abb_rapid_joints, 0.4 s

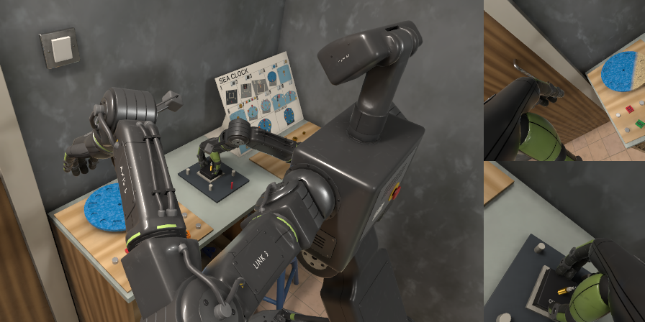R joints 32 17 -43 105 5 -92 49, 504 -93 44, 1 -1 -100, 99 -10 1, 38, tips 13 18 125, 24 70 126, 6 73 126, -10 42 56, -22 42 51. L joints 44 110 -10 123 105 -77 29, 334 386 382, 0 0 -100, -100 0 0, 96, tips 15 12 123, 21 -106 124, 4 -106 125, -13 -107 122, -28 -104 102. Torso joints 444. Base. Camera -164 679 864, 45 -65 -61, -77 -63 9
T_ROB_R: MoveAbsJ [31.8,17.0,-42.7,105.1,5.5,-92.3,48.9], vmax, fine, tool0;
T_ROB_R: g_MoveTo 38.5;
T_ROB_R: Set_thumb [13.2,18.1,124.5];
T_ROB_R: Set_index [24.0,69.8,125.8];
T_ROB_R: Set_middle [6.5,73.4,126.0];
T_ROB_R: Set_ring [-10.4,42.0,55.8];
T_ROB_R: Set_little [-22.1,42.2,50.7];
T_ROB_L: MoveAbsJ [43.6,109.7,-10.4,123.3,104.9,-76.8,28.6], vmax, fine, tool0;
T_ROB_L: g_MoveTo 96.0;
T_ROB_L: Set_thumb [15.0,12.0,123.1];
T_ROB_L: Set_index [21.1,-105.7,124.2];
T_ROB_L: Set_middle [4.0,-106.2,125.3];
T_ROB_L: Set_ring [-12.6,-106.9,121.5];
T_ROB_L: Set_little [-28.2,-104.4,102.2];
Set_torso [444.3];
Set_base [0.0,0.0,0.0];

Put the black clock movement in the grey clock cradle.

T_ROB_R: MoveAbsJ [31.6,17.0,-42.8,104.8,5.3,-91.8,49.0], vmax, fine, tool0;
T_ROB_R: g_MoveTo 24.1;
T_ROB_R: Set_thumb [16.2,32.2,122.5];
T_ROB_R: Set_index [23.0,66.9,124.8];
T_ROB_R: Set_middle [6.5,69.4,124.0];
T_ROB_R: Set_ring [-10.4,42.0,57.8];
T_ROB_R: Set_little [-21.6,41.7,50.8];
Set_base [-0.1,0.0,0.0];
